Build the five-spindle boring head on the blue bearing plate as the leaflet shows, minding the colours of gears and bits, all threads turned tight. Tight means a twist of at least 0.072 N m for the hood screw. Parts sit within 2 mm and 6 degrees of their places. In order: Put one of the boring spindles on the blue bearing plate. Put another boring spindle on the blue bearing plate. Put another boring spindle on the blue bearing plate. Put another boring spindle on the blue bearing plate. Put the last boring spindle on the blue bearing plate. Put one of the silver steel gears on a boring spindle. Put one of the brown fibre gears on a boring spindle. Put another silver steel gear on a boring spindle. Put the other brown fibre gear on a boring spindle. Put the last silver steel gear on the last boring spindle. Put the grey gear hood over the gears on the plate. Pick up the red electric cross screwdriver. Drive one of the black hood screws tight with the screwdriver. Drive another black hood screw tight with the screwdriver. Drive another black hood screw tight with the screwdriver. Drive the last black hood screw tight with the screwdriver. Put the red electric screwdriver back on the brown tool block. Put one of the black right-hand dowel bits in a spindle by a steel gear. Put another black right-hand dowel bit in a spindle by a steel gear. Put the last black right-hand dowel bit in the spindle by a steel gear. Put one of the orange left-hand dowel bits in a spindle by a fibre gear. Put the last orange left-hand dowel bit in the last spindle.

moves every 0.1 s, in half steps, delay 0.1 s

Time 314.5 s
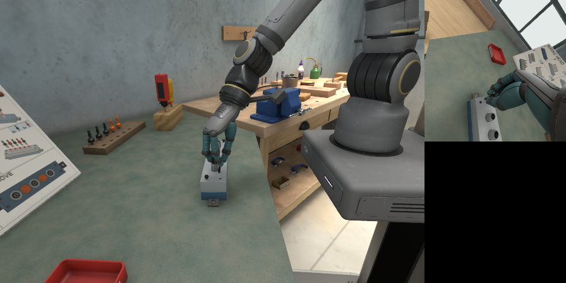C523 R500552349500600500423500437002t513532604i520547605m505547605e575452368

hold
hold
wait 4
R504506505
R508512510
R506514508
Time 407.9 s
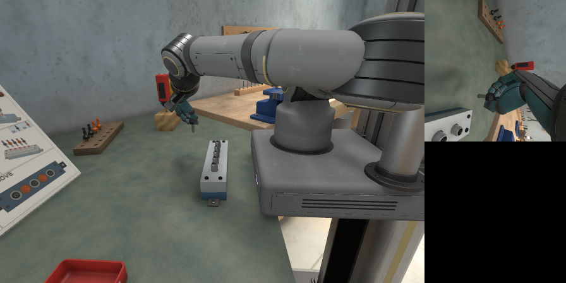C523 R485544393539587530438500579016t513524605i520552606m506552605e545507310

R563510489501532497500
R536514494
R514512498
R504506500
hold
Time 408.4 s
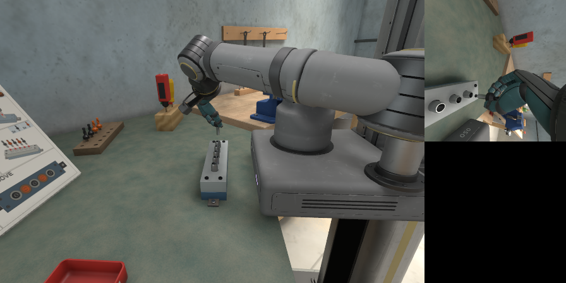C523 R499546390545587521458500591016t513524605i520552606m506552605e552514309

hold
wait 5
R496502502
hold
hold
hold
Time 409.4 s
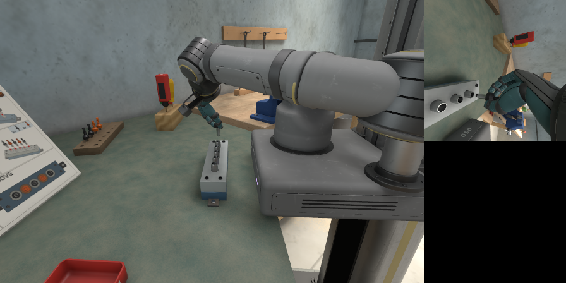C523 R499547390546586521458500591016t513524605i520552606m506552605e552514309

hold
Re508456503
Rt502508497m500497499e513410512
Re519380520
Re516378533
Re513384542
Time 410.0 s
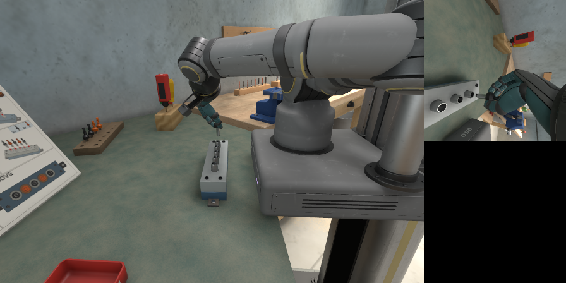C523 R499547390546586521458500591015t514524604i520552606m506552605e554502310

Re510388550
Re505396559
R499498503500500500500e502402564
Re499408572
Re495414578
